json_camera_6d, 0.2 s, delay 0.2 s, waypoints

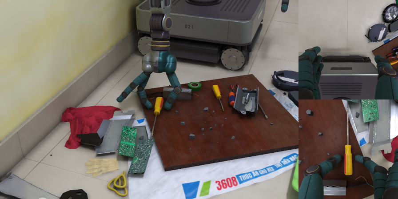R 40 17 1718, -3 98 21, -99 -6 15, 53, tips 0 -42 231, 37 164 206, 0 39 235, -37 164 206. L 701 -507 1986, 3 85 52, -39 49 -78, 202, tips 0 120 232, 37 -117 234, 0 -117 234, -37 -117 234. Camera 963, -3 -85 -52
{"right": {"position": [0.040, 0.017, 1.718], "rotation": [-0.156, 0.202, -0.967, -0.987, -0.057, 0.148], "gripper": 0.053, "thumb": [0.000, -0.042, 0.231], "index": [0.037, 0.164, 0.206], "middle": [0.000, 0.039, 0.235], "ring": [-0.037, 0.164, 0.206]}, "left": {"position": [0.701, -0.507, 1.986], "rotation": [0.922, 0.182, -0.341, -0.386, 0.493, -0.780], "gripper": 0.202, "thumb": [0.000, 0.120, 0.232], "index": [0.037, -0.117, 0.234], "middle": [0.000, -0.117, 0.234], "ring": [-0.037, -0.117, 0.234]}}

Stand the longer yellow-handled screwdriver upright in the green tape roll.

{"right": {"position": [0.040, 0.017, 1.718], "rotation": [-0.166, 0.204, -0.965, -0.986, -0.065, 0.156], "gripper": 0.042, "thumb": [0.000, -0.036, 0.232], "index": [0.037, 0.164, 0.206], "middle": [0.000, 0.034, 0.235], "ring": [-0.037, 0.164, 0.206]}, "left": {"position": [0.701, -0.507, 1.987], "rotation": [0.923, 0.180, -0.341, -0.385, 0.492, -0.781], "gripper": 0.202, "thumb": [0.000, 0.120, 0.232], "index": [0.037, -0.117, 0.234], "middle": [0.000, -0.117, 0.234], "ring": [-0.037, -0.117, 0.234]}}
